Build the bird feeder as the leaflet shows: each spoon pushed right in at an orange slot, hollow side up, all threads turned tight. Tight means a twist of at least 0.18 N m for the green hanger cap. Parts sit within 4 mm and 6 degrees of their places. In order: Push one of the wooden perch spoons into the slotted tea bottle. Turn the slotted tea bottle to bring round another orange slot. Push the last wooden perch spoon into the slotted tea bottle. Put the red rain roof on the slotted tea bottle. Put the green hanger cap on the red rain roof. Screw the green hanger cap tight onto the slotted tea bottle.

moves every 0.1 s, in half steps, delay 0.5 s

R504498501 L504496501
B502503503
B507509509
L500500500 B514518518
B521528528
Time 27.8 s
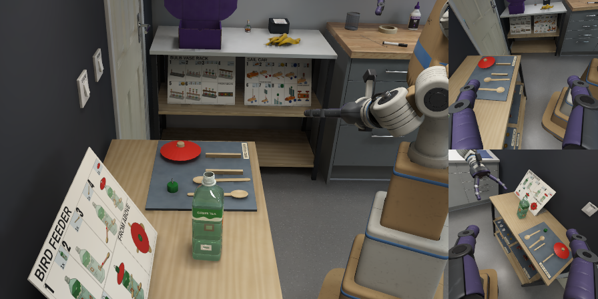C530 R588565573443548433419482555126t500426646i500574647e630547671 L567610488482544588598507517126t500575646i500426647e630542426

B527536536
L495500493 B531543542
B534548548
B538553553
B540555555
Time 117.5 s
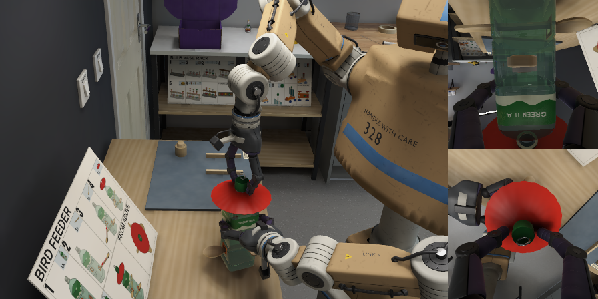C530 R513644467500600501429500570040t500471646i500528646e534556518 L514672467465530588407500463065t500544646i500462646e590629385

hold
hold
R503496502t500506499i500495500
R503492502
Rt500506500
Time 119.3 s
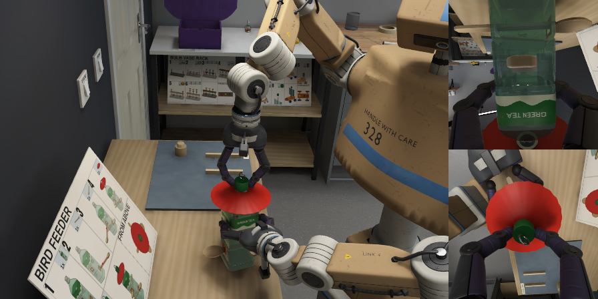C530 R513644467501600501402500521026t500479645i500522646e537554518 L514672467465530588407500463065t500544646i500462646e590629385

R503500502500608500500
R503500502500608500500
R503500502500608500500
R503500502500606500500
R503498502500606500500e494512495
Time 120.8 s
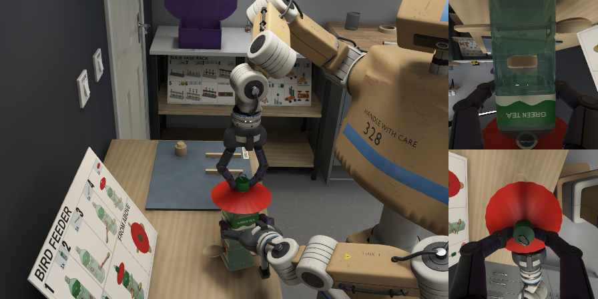C530 R513644467499600499600501502026t500479645i500521646e529562520 L514672467465530589407500463065t500543646i500462646e590629385

R504500501500608500500e501504493
R503498502500608500500e503500493
R503500502500608500500e501502493
R503500502500608500500e501504493
R502498501500606500500e501504493
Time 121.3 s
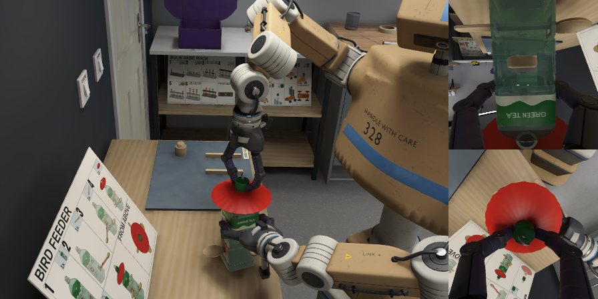C530 R513644467499600500559500419026t500479645i500521646e528563520 L514672467465530589407500463065t500543646i500462646e590629385

R503498500500606500500e501506496
R504500501500600500500
R503498502500566500500
hold
hold
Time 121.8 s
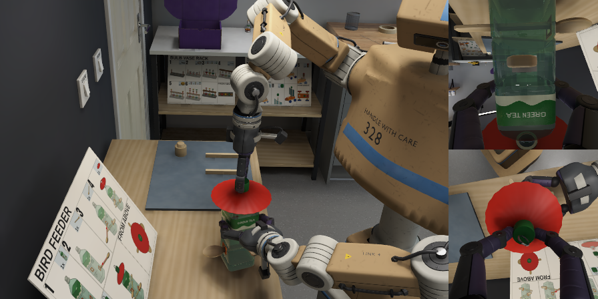C530 R513644467499600501466500406026t500479645i500521646e529562519 L514672467465530589407500463065t500543646i500462646e590629385

hold
Rt500517494i500474490
Rt500506498i500491497
Rt500499500i500501500
Rt500497500i500503500
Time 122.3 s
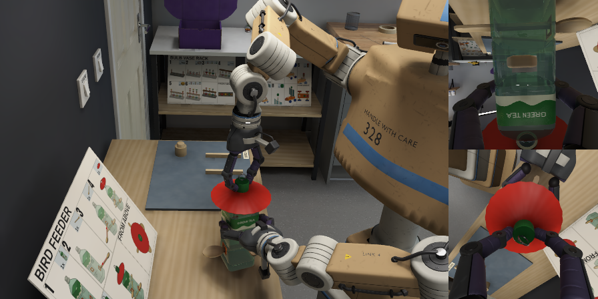C530 R513644467500600501426501432026t500479645i500521646e528564519 L514672467465530589407500463065t500543646i500462646e590629385

Rt500496500i500504500
hold
Rt500498500
Rt500498500
R503498502499494502500t500498500i500501500
R503498502500458500500
R502498501500420500500t500498501e514486496
R502498501500404500500i500501501
R503496502500400500500
R503496502500398500500
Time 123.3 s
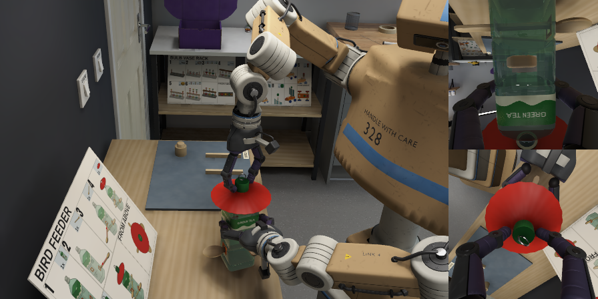C530 R513645467499600501428500431037t500473645i500527646e528564519 L514672467465530589407500463065t500543646i500462646e590629385

R503498502500396500500e515482497
R503496502500396500500
R503496502500396500500
R502498501500398500500
R502498501500396500500e500502497
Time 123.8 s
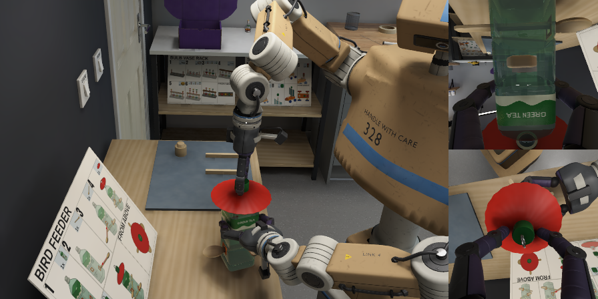C530 R513645467499600501502501400040t500471646i500528647e531560519 L514672467465530588407500463065t500543646i500462646e590629385

R502496501500398500500
R500496503500398500500e496506499
R503496502500396500500
R503498502500398500500e500504497
R503498502500396500500e498506496
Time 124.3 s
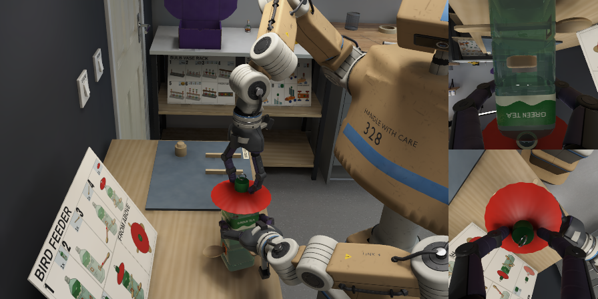C530 R513644467499600500582501443040t500471646i500528647e534556519 L514672467465530589407500463065t500543646i500462646e590629385

R502498501500404500500
R502498501500440500500
hold
R503496502500496500500
hold
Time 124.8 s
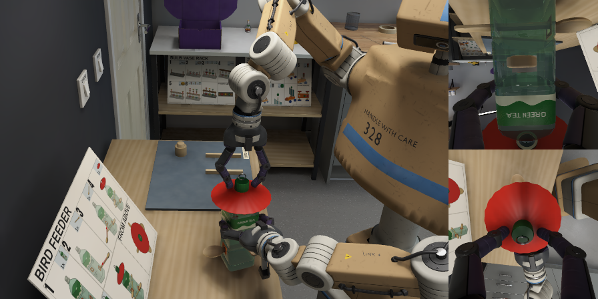C530 R513644467500600499594500534040t500471646i500528647e534556519 L514672467465530588407500463065t500543646i500462646e590629385

hold
R502498501t500506500i500494500
R501498498
Rt500506500i500494500
R502498501t500506500i500494500
Rt500506500i500499500
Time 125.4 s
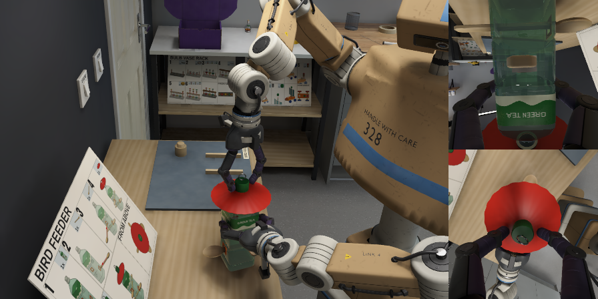C530 R513644467500600500582500557040t500471646i500528647e535555519 L514672467465530588407500463065t500543646i500462646e590629385

Rt500509497i500486495
Rt500516493i500473489
Rt500523488i500463481
Rt500523489
R503496502500508500500t500523489i500464482
R502498501500544500500t500523490
R502500501499582502500
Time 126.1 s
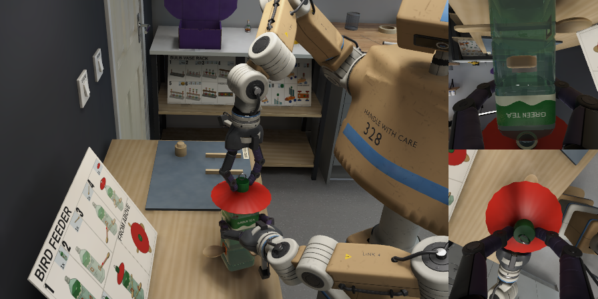C530 R513644467500600500582500557026t500479646i500522647e535556519 L514672467465530589407500463065t500543646i500462646e590629385

R503500502499604502500
R503500502500608500500
R503500502500608500500
R502500501500608500500
R504500501500608500500
R504500501500608500500e495512491
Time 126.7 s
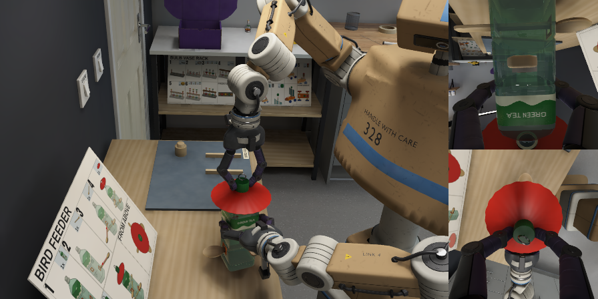C530 R513645467500600499598501521025t500480646i500521646e532558520 L514672467465530589407500463065t500543646i500462646e590629385

R503500502500608500500
R503500502500608500500e502502491
R503500500500608500500e505502491
R503500500500610500500e505502491
R503500500500610500500e503502493
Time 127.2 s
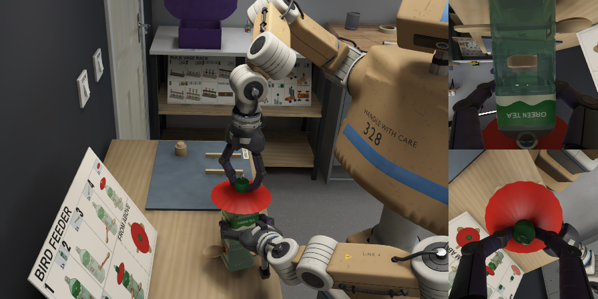C530 R513645467499600499571500429025t500480646i500521646e528563519 L514672467465530589407500463065t500543646i500462646e590629385

R502500501500600500500
R502500501500566500500
hold
Lt500488499i500516498
R503500502
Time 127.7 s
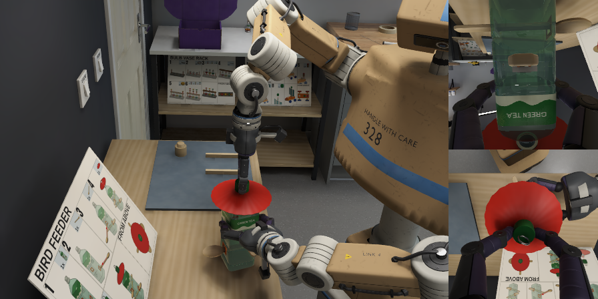C530 R513645467499600501480500402025t500480646i500521646e529563519 L514672467465530589407500463065t500544646i500462646e590629385

hold
Rt500518493i500472489
Rt500506498i500490497
Rt500499500i500501500
Rt500497500i500503500
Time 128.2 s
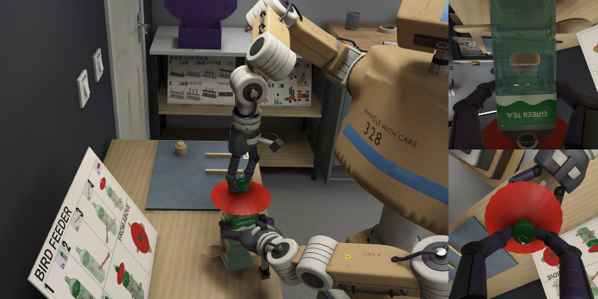C530 R513645467500600501444501417025t500480646i500521646e528564518 L514672467465530589407500463065t500544646i500462646e590629385

Rt500497500i500504500
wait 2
Lt500487499i500518498
Lt500486498i500519497
R502496501 Lt500485498i500521496
R502494501
hold
R503496502
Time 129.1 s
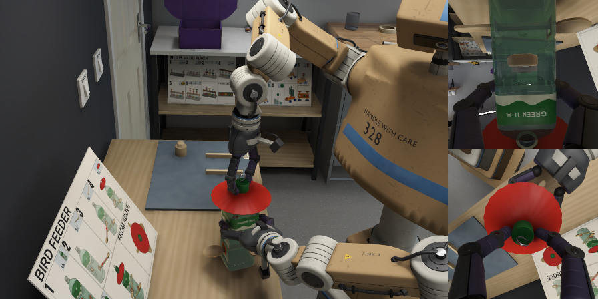C530 R513645467500600501445501417034t500475646i500526647e528564518 L514672467465530589407500463066t500544646i500461647e590629385

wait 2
R505496504t500505500i500495500
R503496505
R503496505t500505500i500495500
Rt500501500i500499500
Rt500509496i500486495
Rt500518493i500473489
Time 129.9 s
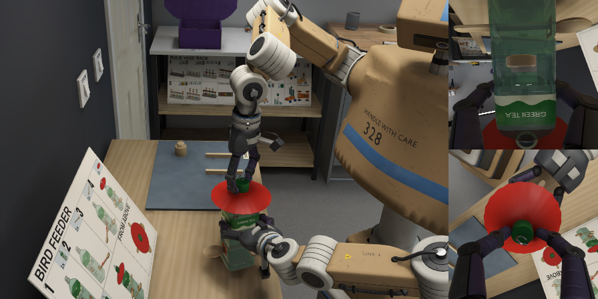C530 R513645467500600501445501417034t500475646i500526647e528564518 L514672467465530589407500463066t500544646i500461647e590629385

Rt500524489i500465483
hold
Rt500524490
R503498502500504500500
R503498502500524500500t500523490e502500497
R503498502500540500500e507494495
R503496502500532500500
R503496502500514500500
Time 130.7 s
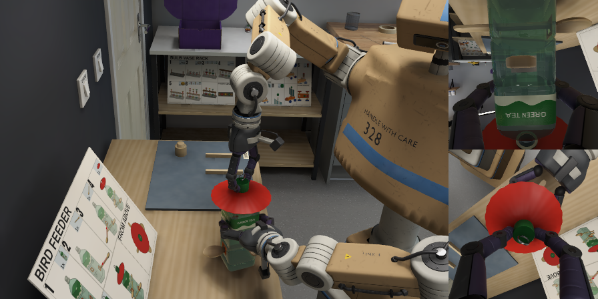C530 R513645467500600501445501417025t500480645i500521646e528564519 L514672467465530589407500463066t500544646i500461647e590629385

hold
hold
Rt500518493i500473489 Lt500488499i500517498
Rt500506498i500490497 Lt500496500i500506500
Rt500499500i500501500 Lt500501500i500499500
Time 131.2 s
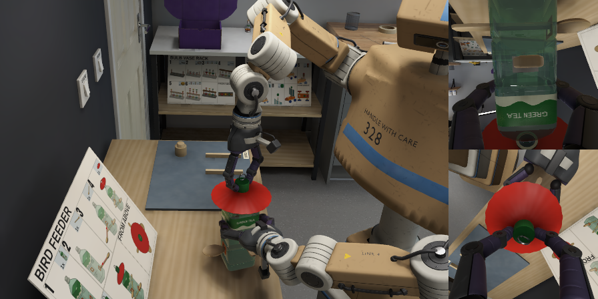C530 R513645467500600501429500429025t500480645i500522646e529562519 L514672467466530589407500464066t500544646i500461646e590629386

R502498501t500497500i500503500 Lt500503500i500497500
Rt500495500i500505500 Lt500505500i500495500
Rt500486500i500513500 Lt500512500i500486500
Rt500487500i500511500 Lt500508500
Rt500492500i500508500 Lt500503500i500492500
hold
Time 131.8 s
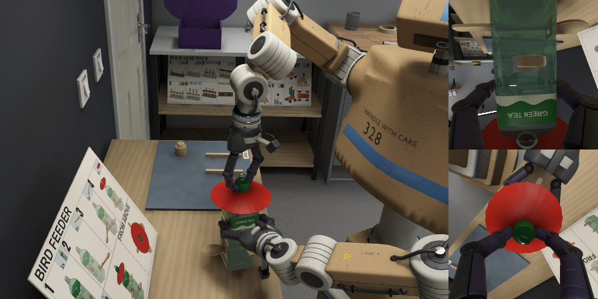C530 R513644467500600501429501430030t500477646i500524647e529563519 L514672467465530589407500464070t500546646i500459646e590629385

hold
R503496502
R503492502 L505496497
R503486502 L507496491
R503470502 L512494479
R503456502 L515494468
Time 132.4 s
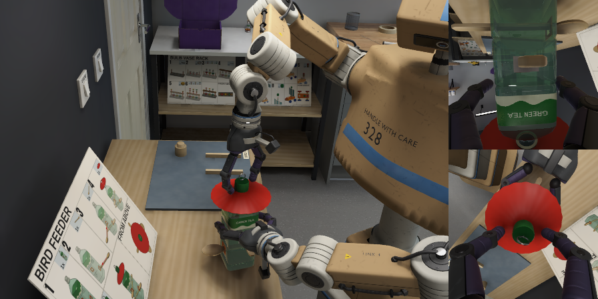C530 R513645467500600501428501430054t500464646i500535647e529563519 L514672467465530589407500463090t500554646i500447646e590629385

R500448510496500499500 L519492457
R493450522491500495500 L523490449
R481458543482500491500 L525486443
R470468563474500487500e467498609 L526482442
R466476575470500483500 L527476437
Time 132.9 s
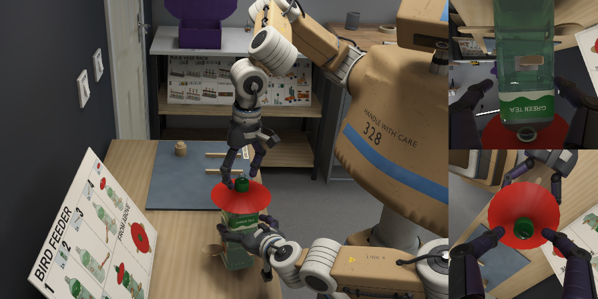C530 R513639467500600501428500430054t500465646i500535647e531560519 L515672462465531588407500463090t500554646i500447646e592628382

R465478579468500482500 L528472433
R468482572470500483500 L527472440
R473484563473500486500 L523476449
R482490542482500491500 L517482465500502500500
R491492524491500495500 L510488478
